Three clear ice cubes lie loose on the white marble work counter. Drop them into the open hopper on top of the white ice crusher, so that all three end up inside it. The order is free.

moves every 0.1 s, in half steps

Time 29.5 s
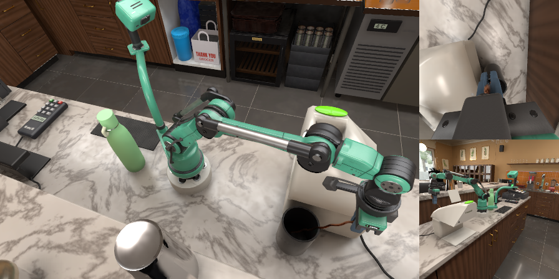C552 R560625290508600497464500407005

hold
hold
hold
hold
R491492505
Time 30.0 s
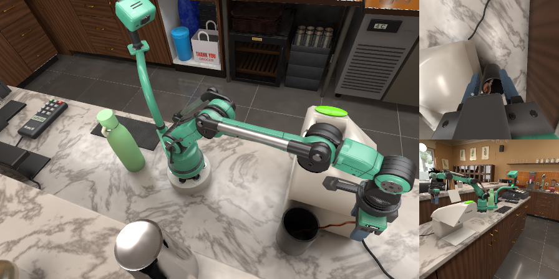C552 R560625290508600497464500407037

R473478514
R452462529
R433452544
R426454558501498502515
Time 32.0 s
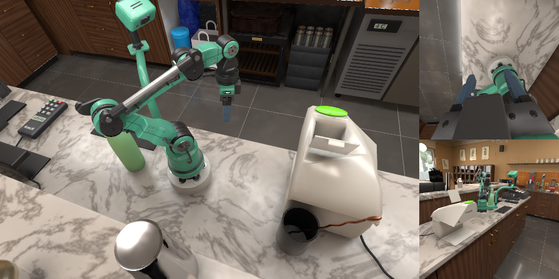C552 R501620368494599491499491400052

R433544583499486508500
R433550576499486508500
R430558573501486507500
R429564565499488506500
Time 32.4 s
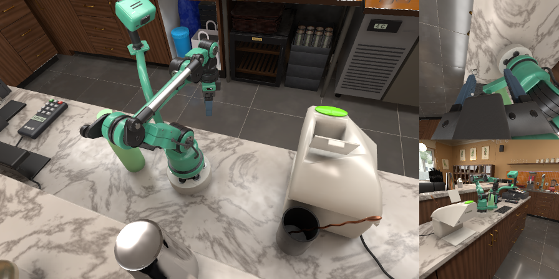C552 R485631386489599489511490401052

R429570558499488506500
R427576552498488507500
R429580545501490507500
R433582534499492506500
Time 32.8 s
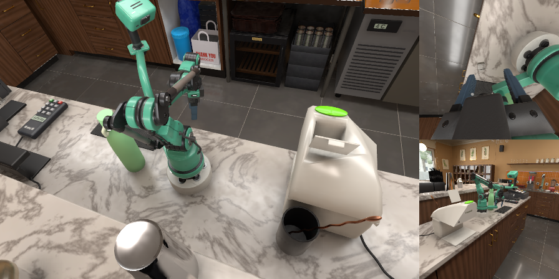C552 R473645395487598487518489402052

R437582523
R446574513
R460562504
R475542497
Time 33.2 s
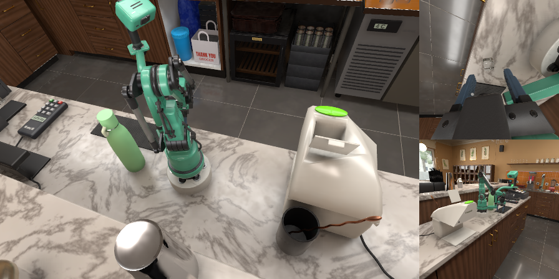C552 R461661399486598486521489403052

hold
hold
R500500500
hold
hold
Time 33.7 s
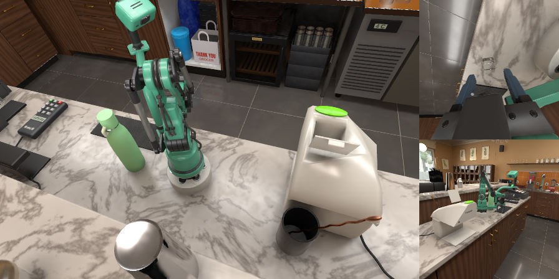C552 R458664399485598486521489403052

R503520500500494500500
R504538499500490500500
R503540497
R502528499500496500500
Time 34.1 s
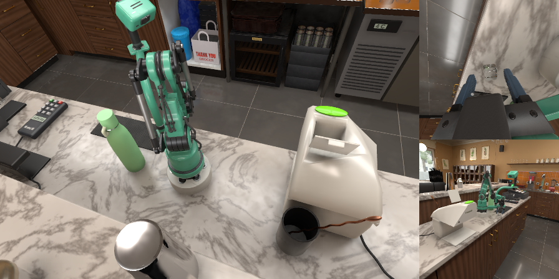C552 R459671399486598486525490404052

R500516500
hold
hold
R500500500500500500460
R500500500500500500460
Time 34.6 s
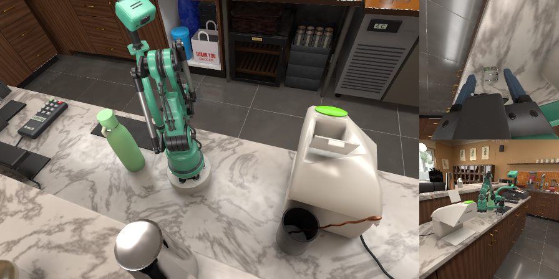C552 R459672399486598486526490404052

R500500500500500500460
R500500500500500500460
R500500500500500500472
hold
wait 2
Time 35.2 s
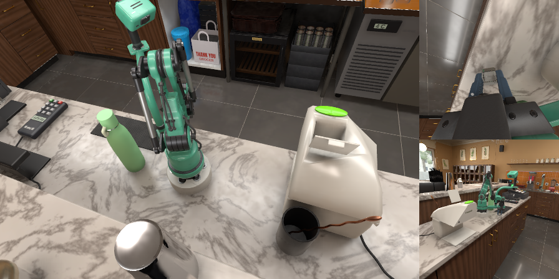C552 R459672399486598486526490404024

R514478504
R529454507
R551430502500504500500
R565420491502508499500
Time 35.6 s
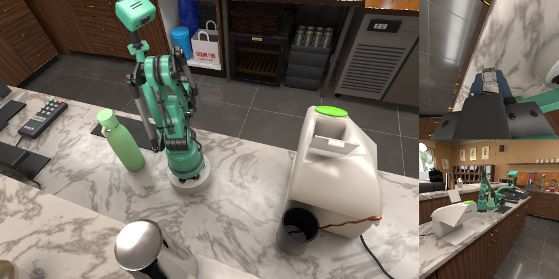C552 R463666400486598486526490404024

R578416478502512499500
R580422471502514499500
R584422467503516497500
R582426464503516497500
